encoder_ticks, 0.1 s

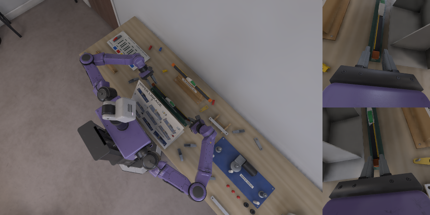R joints 100 75 74 117 114 70 -88, 426 -166 862, -7 73 -68, 99 10 0, 19. L joints 116 93 59 129 108 68 -79, 386 208 860, 7 -74 -67, -99 -10 1, 36. Torso joints 614. Base. Camera 107 -314 2102, 17 26 -95, 81 -58 -1
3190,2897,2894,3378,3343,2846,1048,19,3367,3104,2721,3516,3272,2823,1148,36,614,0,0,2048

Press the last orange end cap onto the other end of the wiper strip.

3191,2892,2892,3376,3339,2848,1054,36,3366,3104,2720,3515,3273,2822,1148,36,614,0,0,2048
